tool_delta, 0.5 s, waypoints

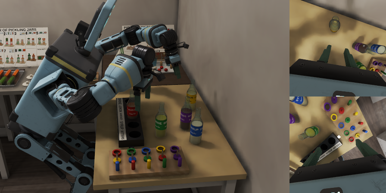R -3 602 1118, -1 100 -1, -34 -1 -94, 110. L 180 629 1475, 28 96 0, 15 -4 -99, 42. Base. Camera 861, 0 46 89, 100 -1 0

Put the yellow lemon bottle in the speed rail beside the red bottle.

R500500500 L587472544494512534500 B500500500
